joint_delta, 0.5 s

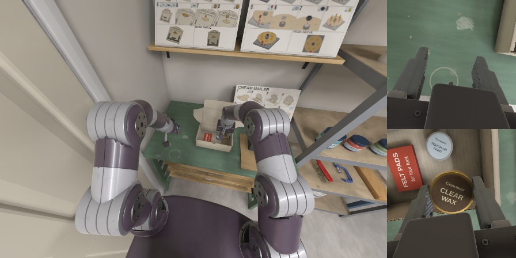R joints -18 37 15 80 -6 37 23, 555 -45 113, 21 0 -98, 0 -100 0, 54. L joints 10 -8 47 102 28 11 -36, 469 241 162, 50 0 -87, 0 -100 0, 60. Torso joints 713. Base. Camera 19 19 737, 64 15 -75, 23 -97 0

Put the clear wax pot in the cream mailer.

R501543523489491447510491 L500501499499499500501500 B500500500
